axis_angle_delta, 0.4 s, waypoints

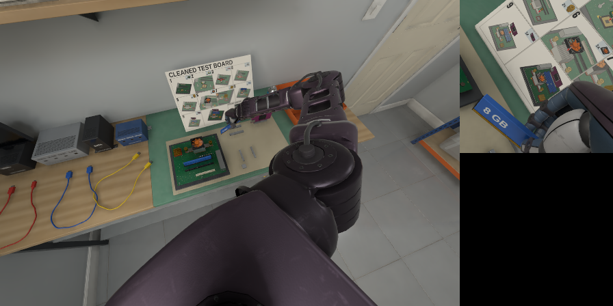R 470 -386 77, 0 -1 -100, 100 -3 0, 2, tips 12 33 104, 20 47 105, 5 47 105, -8 34 49, -18 34 44. Base. Head -42 62. Camera 99 -47 703, 35 -31 -88, -67 -74 0

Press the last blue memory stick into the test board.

position: -0.9 3.9 1.3; rotation: 0.04 0.01 1.00 22.8; gripper: 0.0; thumb: 0.1 1.5 -0.6; index: -0.1 -0.8 -0.3; middle: -0.1 -0.8 -0.4; ring: 0.0 0.0 0.0; little: 0.0 0.1 -0.1
base: 0.0 0.0 0.0
